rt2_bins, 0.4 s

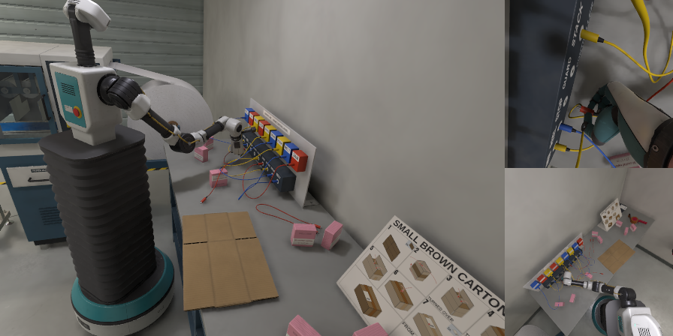R 631 -377 68, 81 31 -50, -39 -35 -85, 0, tips 18 36 106, 19 57 107, 7 43 65, -10 41 57, -20 38 54. Base. Camera -712 -1118 764, 79 39 -47, 48 -87 9

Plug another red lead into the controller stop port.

0 136 117 127 128 128 126 253 128 128 128 128 128 128 128 128 128 128 128 128 128 128 128 128 128 128
